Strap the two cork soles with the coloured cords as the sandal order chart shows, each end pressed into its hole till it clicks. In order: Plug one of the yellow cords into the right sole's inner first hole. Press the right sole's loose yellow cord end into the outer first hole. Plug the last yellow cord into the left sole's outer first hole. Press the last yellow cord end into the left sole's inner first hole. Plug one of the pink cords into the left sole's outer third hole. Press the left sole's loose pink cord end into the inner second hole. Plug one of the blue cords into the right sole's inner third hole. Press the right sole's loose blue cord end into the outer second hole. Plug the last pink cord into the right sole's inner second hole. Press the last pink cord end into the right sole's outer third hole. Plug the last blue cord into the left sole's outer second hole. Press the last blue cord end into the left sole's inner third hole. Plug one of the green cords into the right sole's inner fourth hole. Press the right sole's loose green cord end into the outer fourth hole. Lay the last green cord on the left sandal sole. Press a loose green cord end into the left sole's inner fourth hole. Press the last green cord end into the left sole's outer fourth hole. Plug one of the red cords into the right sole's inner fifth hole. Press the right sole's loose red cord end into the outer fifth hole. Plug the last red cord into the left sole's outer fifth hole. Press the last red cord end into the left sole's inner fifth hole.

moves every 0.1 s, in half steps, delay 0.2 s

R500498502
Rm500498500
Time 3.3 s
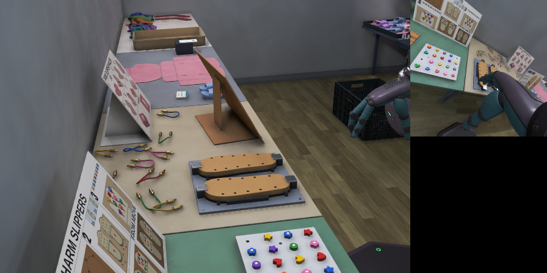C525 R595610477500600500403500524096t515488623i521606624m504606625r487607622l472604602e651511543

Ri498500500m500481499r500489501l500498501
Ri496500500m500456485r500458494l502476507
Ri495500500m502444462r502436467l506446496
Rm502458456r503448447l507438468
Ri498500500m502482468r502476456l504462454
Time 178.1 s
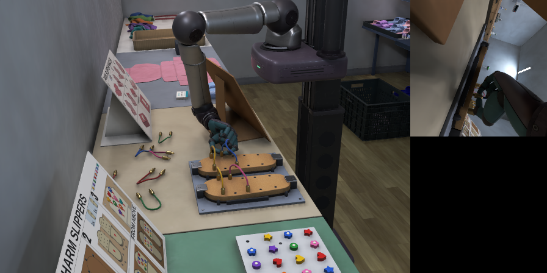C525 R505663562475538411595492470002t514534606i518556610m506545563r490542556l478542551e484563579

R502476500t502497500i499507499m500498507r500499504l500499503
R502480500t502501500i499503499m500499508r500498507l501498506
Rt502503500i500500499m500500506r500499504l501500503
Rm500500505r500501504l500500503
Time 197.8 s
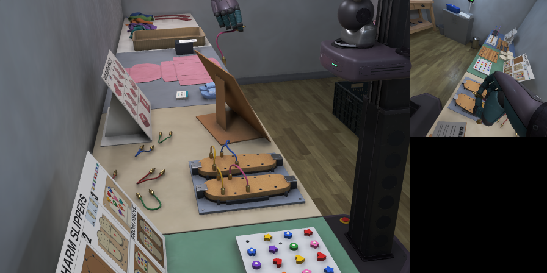C525 R522569581530595506513503401001t516535606i519556608m507546562r490543556l478542551e580487612

hold
hold
hold
hold
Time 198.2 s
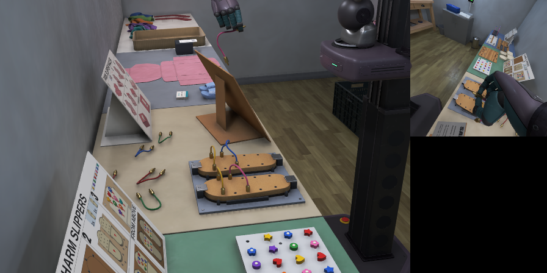C525 R522569581530595506513503401001t516535606i519556608m507546562r490543556l478542551e580487612

hold
hold
hold
R507502497515510506500
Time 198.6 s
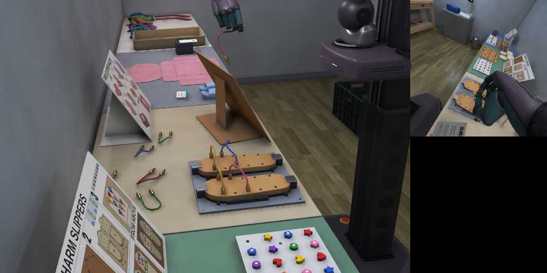C525 R522569581530595506513503401001t516535606i519556608m507546562r490543556l478542551e580487612

R512512491532520513500
R519548472545524521500
R521586452549522528500t501510495i502491495
R518618439546514533500t501512494i502489494
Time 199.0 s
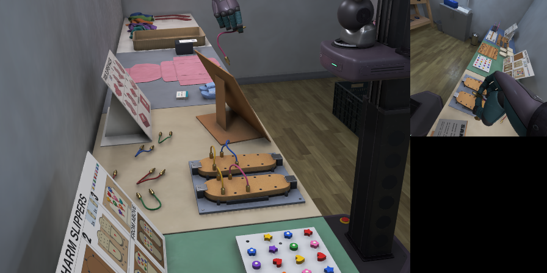C525 R523570580527595515506513401001t516535606i519556608m507546562r490543556l478542551e585485610

R517630436542508540500t502513493i503488493
R516630438533500545500t503515492i503486492
R517626442526494549500t503516491i503485491
R516616448515488551500t503517490i503485490
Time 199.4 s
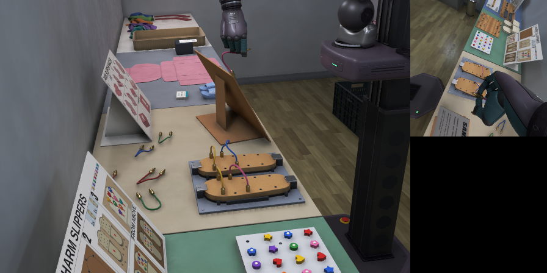C525 R524587572515592536494537407001t515535606i519556608m507546562r490543556l478542551e588485603

R512608456507482551500
R510598463499480549500
R509590469491478547500
R510582476486478542500t506516492
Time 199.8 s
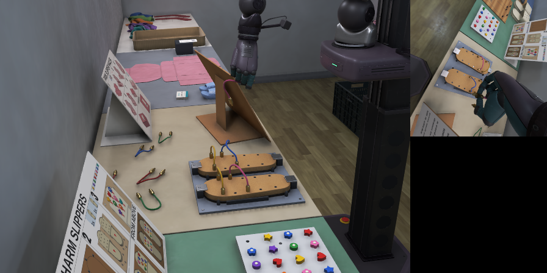C525 R526607563488588547487545412000t513536605i520555607m507546562r490543556l478542551e588487594

R509578479481478539500
R507574485477478536500
R507572487474478533500e399550530
R506570491470478532500e384564541
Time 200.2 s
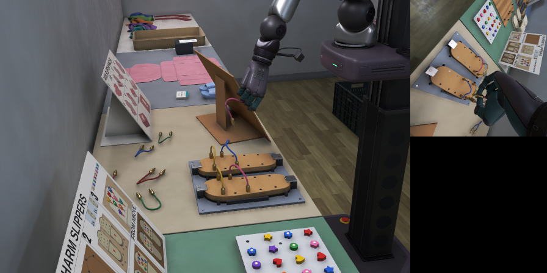C525 R526623557458583536488535407000t514536605i520555607m507546562r490543556l478542551e581493589

R504570493465476529500e374584547
R502574499461476528500e367606553
R500572502458478523500e372618559
R482552500468484515500
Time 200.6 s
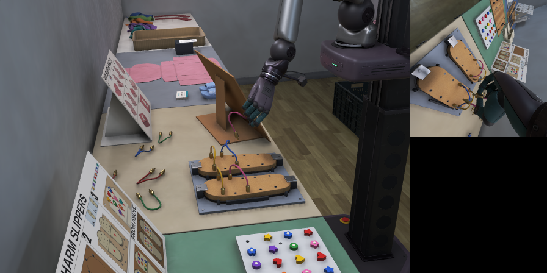C525 R526634555442579519495520402000t514536605i520555607m507546562r490543556l478542551e566501594

R461526493
R436508485t506514493i502486492
R422504480t505510496i501491495
R412516480t505507497i501493496
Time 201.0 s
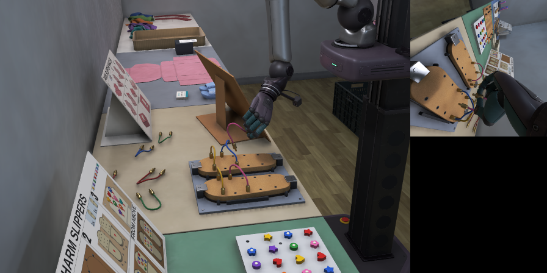C525 R521643553433574498504501400000t514536605i520555608m507546562r490543556l478542551e549517602

R412532480
R424552482
R443568487t502510495i501491494
R476572497t502512494i501488493
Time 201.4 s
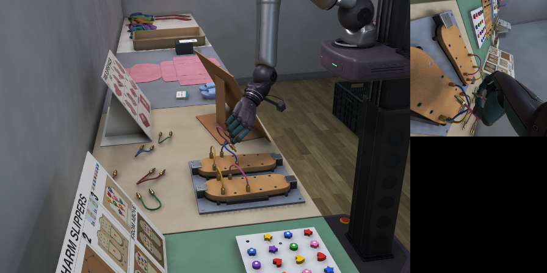C525 R507647549433574498504501400001t517535606i520556608m507546562r490543556l478542551e545523603

R505570503t502513493i502487492
R517548506t503511495i501489494
Rt503507497i499492495
hold
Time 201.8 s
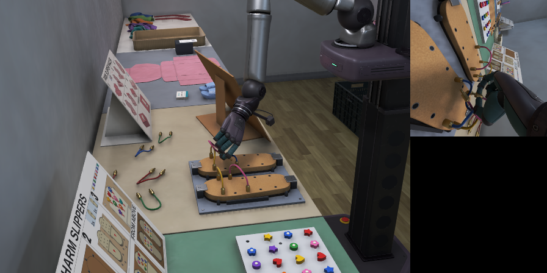C525 R502659548433575498504501400000t515536605i520556608m507546562r490543556l478542551e541534601

hold
hold
hold
R500500498493498513500e493518504
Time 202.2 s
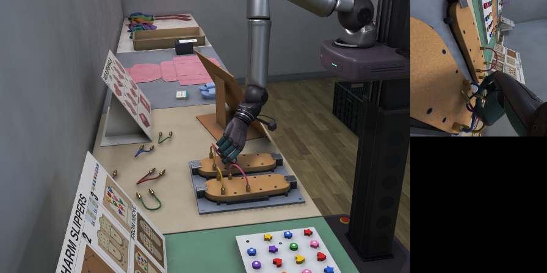C525 R503661548433574498504501400001t516535605i519556608m507546562r490543556l478542551e540535600

R499502494488494524500
R500506492487492532500t502509496i501491495
R498506489486492534500t503511495i502489494
R499508487486492536500t503512494i503488493
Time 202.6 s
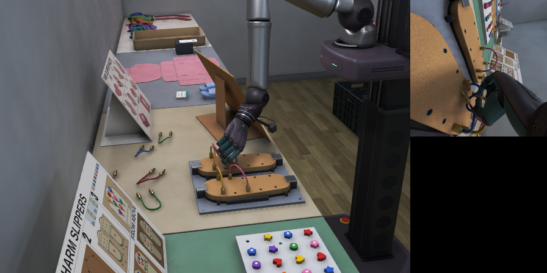C525 R503661547428569494506497400001t516535606i519556608m507546562r490543556l478542551e539539600

R499510487486492534500t503514493i503486492
R500510492490494524500t503516492i502485490
R500510498t504517491i504484489
R502508500t504517491
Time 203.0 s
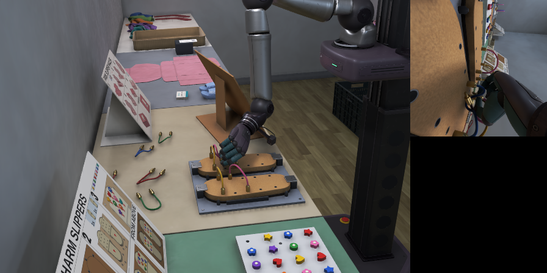C525 R502662545416553486512491401000t516535605i519556608m507546562r490543556l478542551e537549599

R501508502498500501500
R501506502
R501504502
R503502503
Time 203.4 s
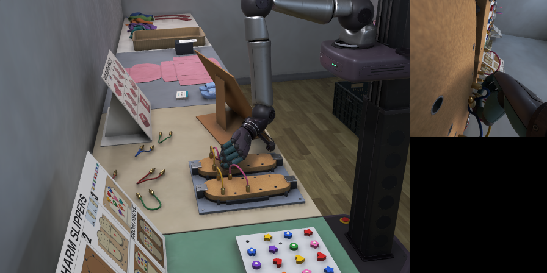C525 R502663544415550484513491401000t515536605i519555608m507546562r490543556l478542551e537551598

R505502505
R507502506
R507502506
R509504504
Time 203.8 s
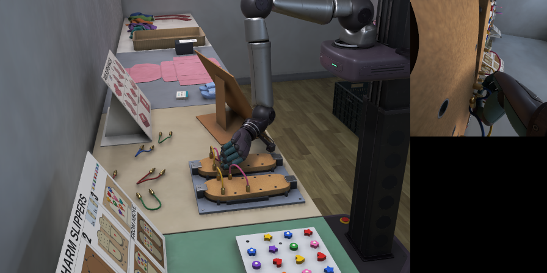C525 R502663544415550484513490401000t515536605i519556608m507546562r490543556l478542551e536552598

R509504504
R511504505
R511504505
R511504505
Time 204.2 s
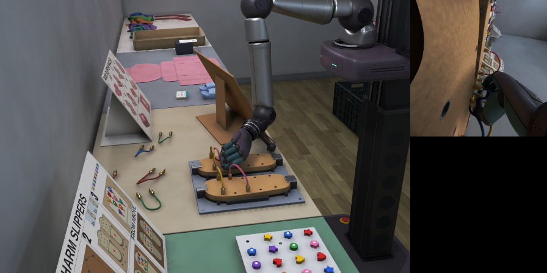C525 R503663545415549484513490401000t515536605i519556608m507546562r490543556l478542551e536552598

R513506505
R513506505
R513506505
R513506505
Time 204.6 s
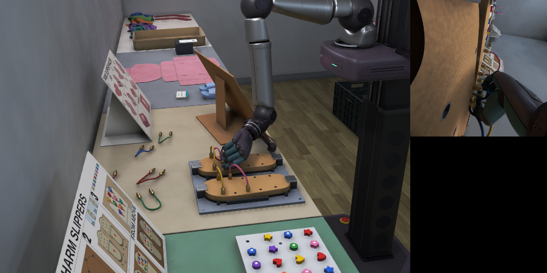C525 R503663545414549484513490401000t514536605i519556608m507546562r490543556l478542551e536552598

R513506505
R509508506
R503510507
R503510507
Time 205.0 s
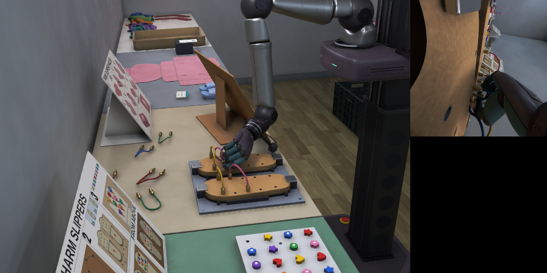C525 R504663545414549484513490401000t514536605i519556608m507546562r490543556l478542551e536552598

R504510507
hold
hold
R503504505
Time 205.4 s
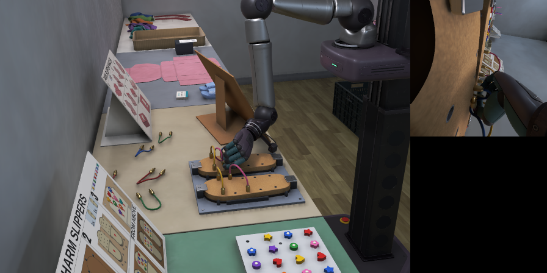C525 R504664545415549484513490401000t514536605i519556608m507546562r490543556l478542551e536552598

R501500502
R501494502
R501488504500500498500
R501484506505498489500
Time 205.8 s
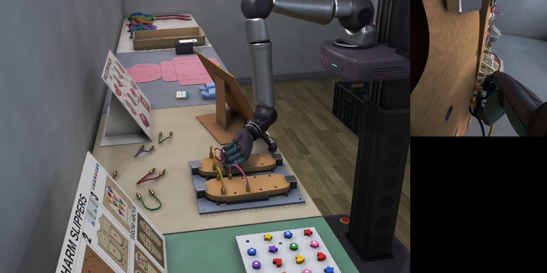C525 R504664545415550484513490401000t514536605i519556608m507546562r490543556l478542551e537552598

R497482512511498480500
R495486513515498473500t504515492i503485490e509442516
R494492515515498469500t503511495i502489494
R494496515514498466500i502489493
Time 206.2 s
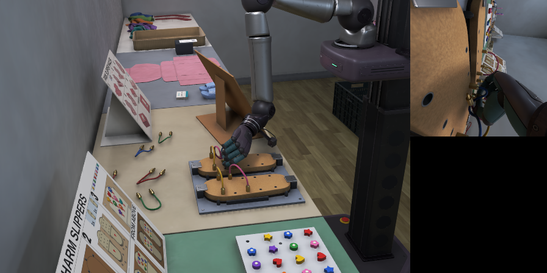C525 R503662546419556485513493401000t515536606i519556608m507546562r490543556l478542551e537547599

R494496515514498466500t504513494i502487492
R495496511512500476500t504514492i501485490
R498496508t504515491i499484489
Rt504516491i502483488
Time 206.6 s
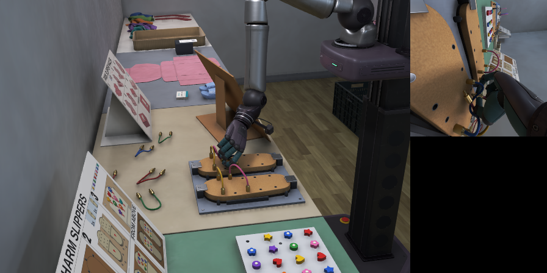C525 R503662548431572490513499401000t515537605i522556609m507546562r490543556l478542551e539539602

Rt504515493i503484490
Rt504510495i502488493
Rt503507497i502491495
hold
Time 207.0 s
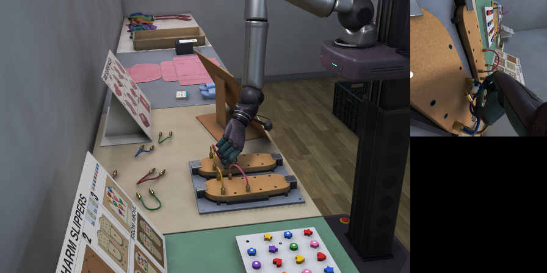C525 R503662548433574492513500401000t516536606i518556609m507546562r490543556l478542551e539536603

hold
hold
hold
R501500494493500513500
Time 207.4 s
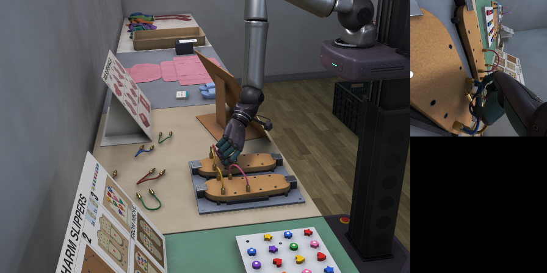C525 R503662548433574492513500401000t516536606i520556609m507546562r490543556l478542551e539536603

R501500488486500525500
R502502482482500535500
R502502482481502537500
R503506488485502527500t502510496i500489493
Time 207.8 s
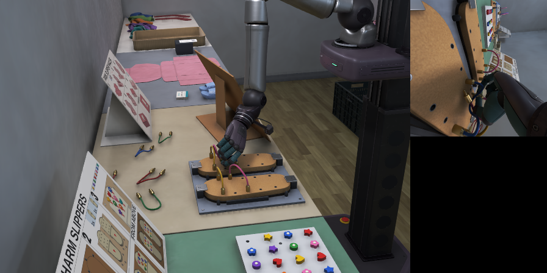C525 R502662546426566488513496401000t516536606i520556609m507546562r490543556l478542551e538541601

R503508495t502509496
R502508500t502508496i501490494
R502506502
R502506502
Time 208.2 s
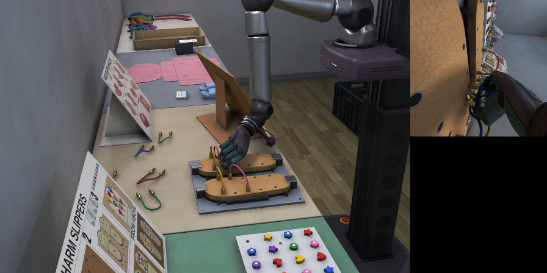C525 R502663544418556485513491401000t516536606i518556609m507546562r490543556l478542551e537547599

hold
R503504503
R505502505t503510496i502489493
R507504506t503512495i502487492
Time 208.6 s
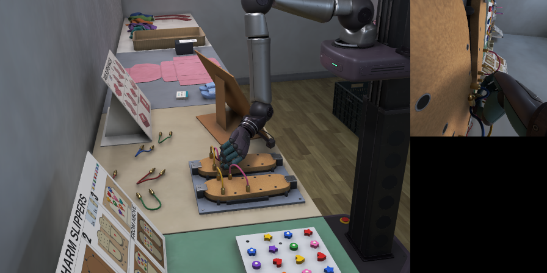C525 R502663544418556485513491401000t516536605i519556609m507546562r490543556l478542551e537548599

R509502506t503513494i501486491
Rt503514492i499485489
R509502504t504516491i502483488
R509502504i504482488
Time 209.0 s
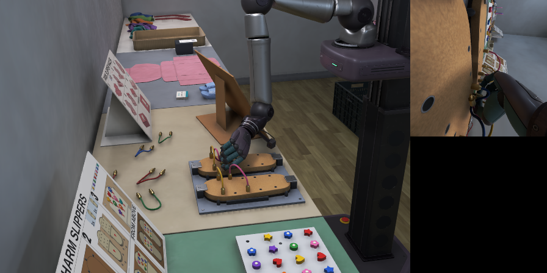C525 R503664545418555484513491401000t515537605i519556609m507546562r490543556l478542551e537548599

R512502503
R511504505
R512504503
R512504503
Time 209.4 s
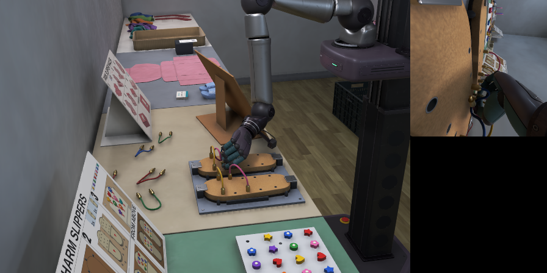C525 R503664545418555484513491401000t515537606i518556609m507546562r490543556l478542551e537549599

R511504505
R507506506
R503508505
R503508505
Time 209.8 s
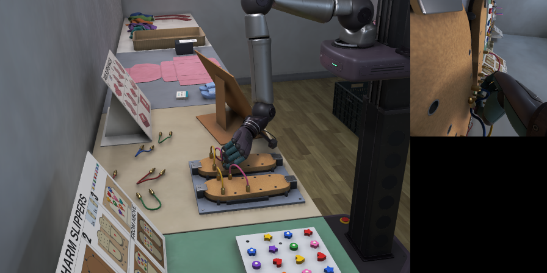C525 R504664545418555484513491401000t514537606i518556609m507546562r490543556l478542551e537549598

R505508505
hold
R507506506
hold
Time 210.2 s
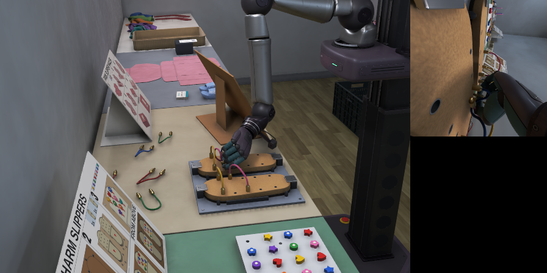C525 R504664545418555484513491401000t514537606i518556609m507546562r490543556l478542551e537549598

hold
R505504505t505514493i503485490
R505502505t505511495i503487492
R509502504t504510496i502488493
R511502505t504509496i502489494
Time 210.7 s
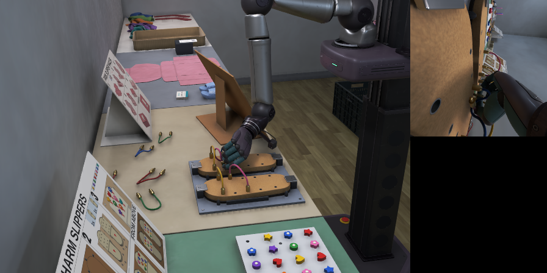C525 R504664545418555484513491401000t514537606i518556609m507546562r490543556l478542551e537549598

R511504505t504508497i501490494
Rt504507496
Ri501491495
R501504502t503507496
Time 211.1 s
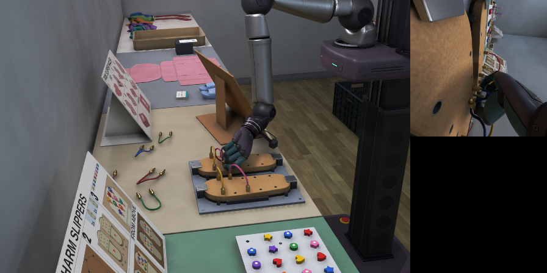C525 R504664545418556484513491401000t515536606i518556609m507546562r490543556l478542551e537549598

Rt503507497i502492495
hold
hold
R501502502t503511495i502488493m500499501r500500501l501500501
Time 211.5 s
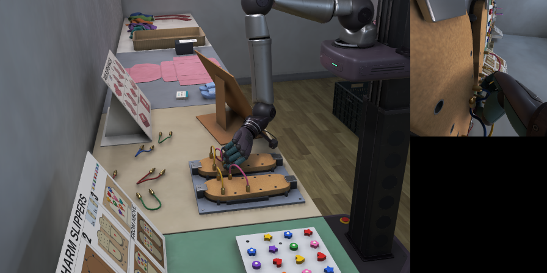C525 R504664545418555484513491401000t516536606i519556609m507546562r490543556l478542551e537549598

R501500504t504517491i503483489m500499502
R501494502t504518490i504482488m500499501
R501488504500500498500
R502482509507500487500m500500499r500500499l500500499
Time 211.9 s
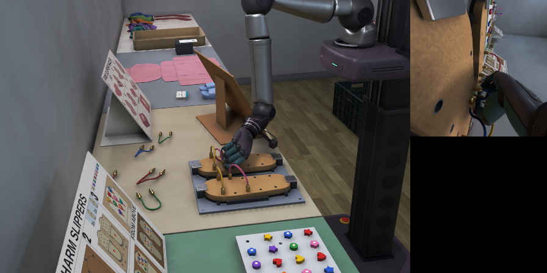C525 R504664545418556484513491401000t516536606i518556609m507545563r490543557l478542552e537549598

R501480515512498476500t503514493i503486491
R500482518518498467500t502509495i502490494m500501499e513434524
R499488520519498463500t502509496r500501499e512440527
R500492516515500473500t502511495i502489494
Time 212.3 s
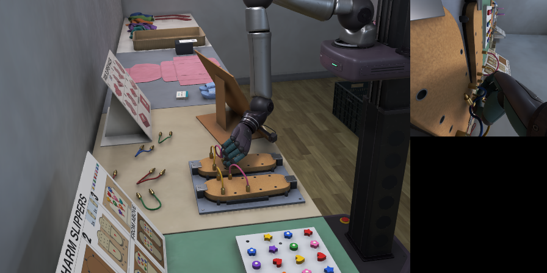C525 R504662547425565487513495401000t516536606i518556609m507545563r490543556l478542551e538541600

Rt503512494i503487492
Rt502511494i502488493
Rt502509495i502490494
hold
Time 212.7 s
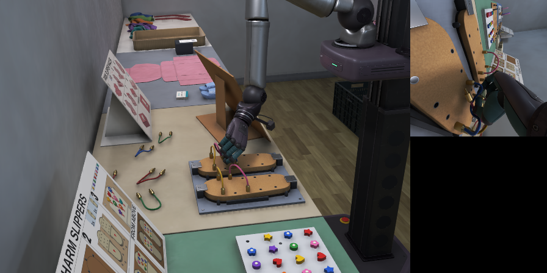C525 R505662549433574492513500401000t516536607i518556609m507545562r490543555l478542551e540536602

hold
hold
hold
R499498504
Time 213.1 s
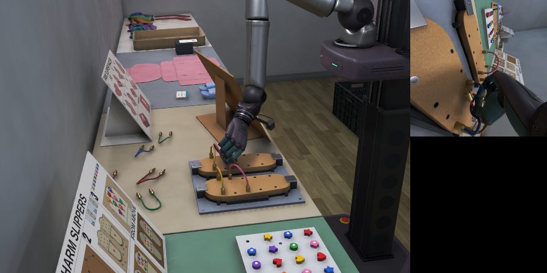C525 R505662549433574492513500401000t517535607i518556609m507545562r490543555l478542551e540536602

hold
hold
hold
R503500495497500512500
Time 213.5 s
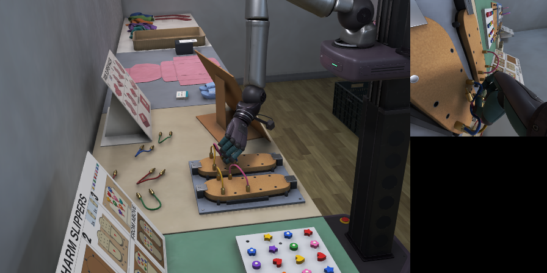C525 R504661549433574492513500401000t517536606i518556609m507545562r490543555l478542551e540536603

R505502489495500523500
R508506483495498532500
R506508485496500534500
R504508491497500524500
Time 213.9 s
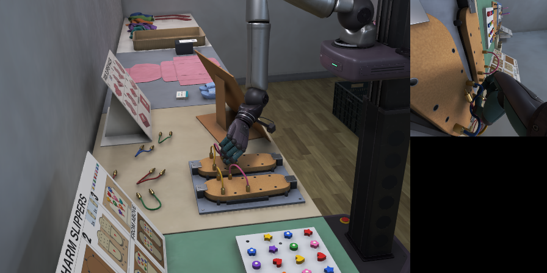C525 R504662547427567490513499401000t517535606i518556609m507545562r490543555l478542551e539539599

R503508495499500514500
R502508500
R501506502
R501506502
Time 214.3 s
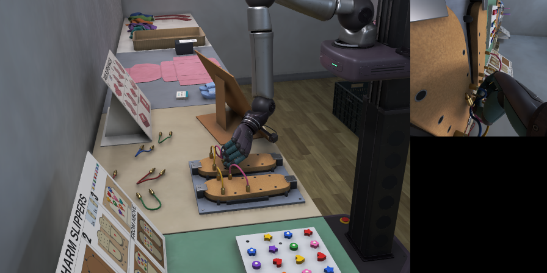C525 R505663546420559490513500401000t517535606i518556609m507545562r490543555l478542551e539543595

hold
R503502503
R505504503t502511495i502489494
Rt503513493i503487492
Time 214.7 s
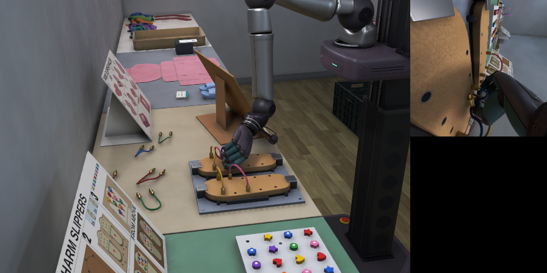C525 R505664546420558490513500401000t516535606i518556609m507545562r490543555l478542551e539544595

R503506503t503514493i503486491
R501508502t503516491i503484489
R501508504t504517490i504483488
R503510505t504518490i504482488
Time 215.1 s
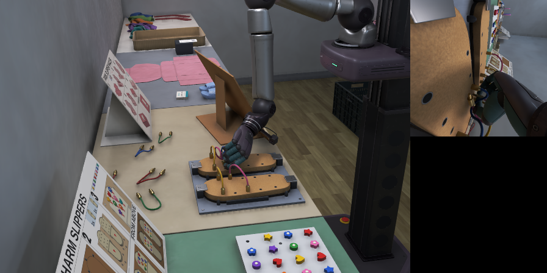C525 R505664545419558489513500401000t516536606i518556609m507545562r490543555l478542551e539544595

hold
hold
hold
R504508507
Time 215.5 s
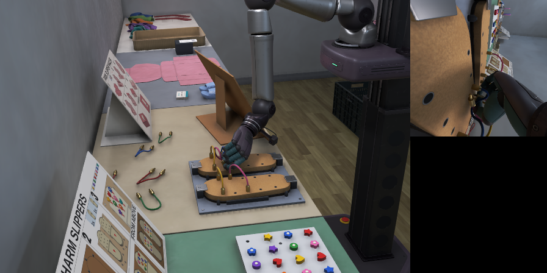C525 R504664545419558489513500401000t515536606i518556609m507545562r490543555l478542551e539545595

hold
R503504505
R501498502
R501492502
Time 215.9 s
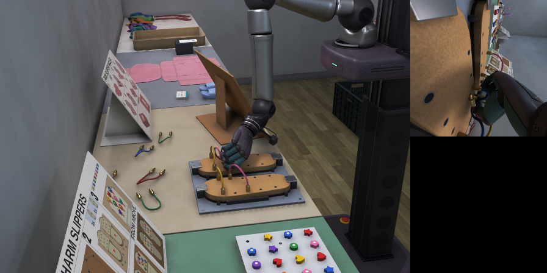C525 R504664546419558489513500401000t515536606i518556609m507545562r490543555l478542551e539545595

R499486504500500498500
R500482508500500490500
R499480512501500478500t503514492i503486491
R498484516503500470500t503509495i502490494
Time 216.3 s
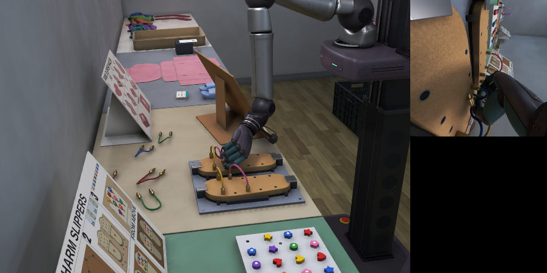C525 R504663546421560490513500401000t516536606i518556609m507545562r490543555l478542551e539542595

R498488518504500466500t502509496
R499494514503500476500t502510495
hold
Rt502509495
